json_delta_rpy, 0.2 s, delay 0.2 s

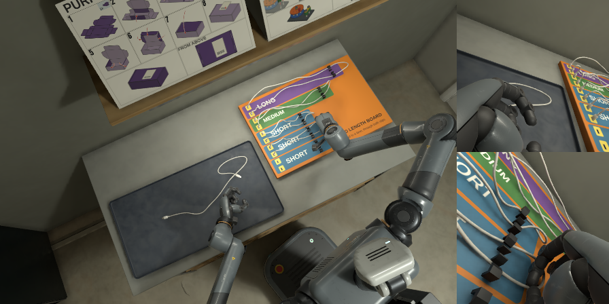R 500 -383 25, -8 -23 -97, 94 -35 0, 0, tips 18 37 108, 24 51 110, 6 45 64, -14 43 56. L 485 79 83, -12 -84 -53, -98 2 19, 10, tips 17 -28 107, 26 -64 109, 6 -44 75, -13 -40 67. Base. Camera 286 218 1508, 25 -14 -96, -63 -77 -5

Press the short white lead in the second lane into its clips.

{"right": {"position": {"x": -1.7, "y": 2.6, "z": 0.0}, "rotation": {"roll": 0.1, "pitch": 0.2, "yaw": 4.4}}, "left": {"grip": 0.11}}
